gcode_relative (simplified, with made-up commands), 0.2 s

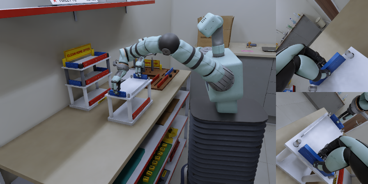R 512 -21 1070, 2 -2 -100, 27 96 -2, 6, tips 13 30 104, 18 48 106, 3 49 105. L 587 249 1070, 0 2 -100, -26 -97 -2, 6, tips 13 -29 104, 18 -48 105, 3 -48 105. Base. Camera 274 1212 1507, 19 -90 -40, -98 -18 -5

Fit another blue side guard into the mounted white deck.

T1 G91 G1 X0.3 Y0.2 Z1.0 A0.0 B0.0 C0.0 S5.8
T1 M100 (thumb) -1.0 -6.1 1.0
T1 M100 (index) 0.0 4.1 1.0
T1 M100 (middle) -0.2 3.8 1.2
T2 G91 G1 X0.0 Y0.0 Z0.0 A0.0 B0.0 C0.0 S5.8
T2 M100 (thumb) -1.0 6.1 1.0
T2 M100 (index) 0.0 -4.1 1.0
T2 M100 (middle) 0.0 -3.0 1.0
